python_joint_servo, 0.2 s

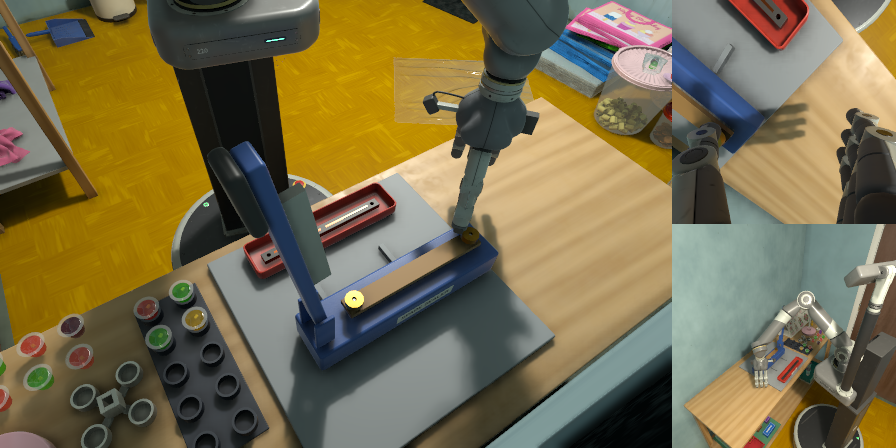R joints -8 49 48 107 -72 59 -74, 453 357 113, 9 -6 -99, -82 56 -11, 152, tips 0 -97 173, 30 91 178, 0 91 178, -30 91 178. Torso joints 796. Base. Camera 893 -6 686, -58 17 -80, 28 96 0
arm.servo_j([-0.144, 0.855, 0.837, 1.875, -1.265, 1.026, -1.284])
arm.gripper.move(0.152)
arm.move_thumb(0.000, -0.097, 0.173)
arm.move_index(0.030, 0.091, 0.178)
arm.move_middle(0.000, 0.091, 0.178)
arm.move_ring(-0.030, 0.091, 0.178)
torso.move(0.796)
base.move(0.000, 0.000, 0.000)

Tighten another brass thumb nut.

arm.servo_j([-0.133, 0.832, 0.857, 1.871, -1.241, 1.048, -1.321])
arm.move_thumb(0.000, -0.092, 0.176)
arm.move_middle(0.000, 0.090, 0.178)
base.move(0.000, 0.000, 0.001)
